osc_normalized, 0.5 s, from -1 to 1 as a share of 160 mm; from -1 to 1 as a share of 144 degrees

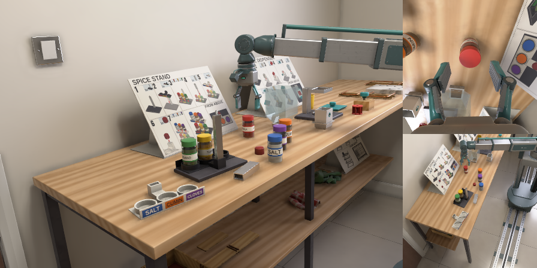R 389 -659 123, 0 0 -100, 18 -98 0, 66. Base. Camera 1442 120 391, -69 -67 -27, -68 73 -7

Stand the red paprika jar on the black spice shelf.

[0.002, -0.004, -0.275, 0.000, 0.000, 0.000, -0.38, 0.000, 0.000, 0.000]
